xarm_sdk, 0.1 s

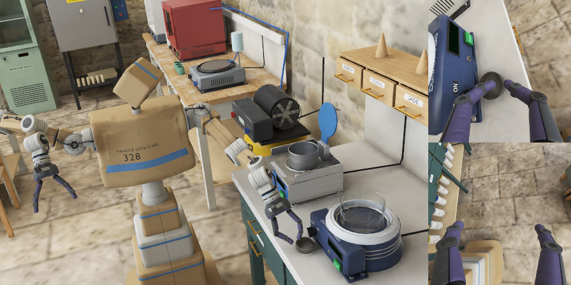R 344 -372 200, 56 10 -82, -8 -98 -17, 126, tips 0 -74 146, 0 74 147. L 706 407 46, 59 24 -77, -16 -90 -40, 13, tips 0 15 146, 0 -15 146. Camera 1836 -64 1047, -88 18 -44, 26 96 -12
right.set_servo_cartesian([344.0, -372.3, 200.4, -168.1, -32.9, -11.5])
right.set_gripper_position(850)
right.move_thumb(0.0, -74.4, 146.1)
right.move_index(0.0, 73.6, 146.7)
left.set_servo_cartesian([706.4, 406.9, 46.4, -152.6, -29.5, -24.2])
left.set_gripper_position(91)
left.move_thumb(0.0, 15.2, 146.1)
left.move_index(0.0, -14.9, 146.2)

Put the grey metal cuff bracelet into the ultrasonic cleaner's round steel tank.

right.set_servo_cartesian([343.7, -372.2, 200.2, -168.1, -33.0, -11.5])
left.set_servo_cartesian([707.8, 409.5, 27.7, -152.9, -28.8, -23.8])
left.set_gripper_position(94)
left.move_thumb(0.0, 15.4, 146.1)
left.move_index(0.0, -15.2, 146.3)
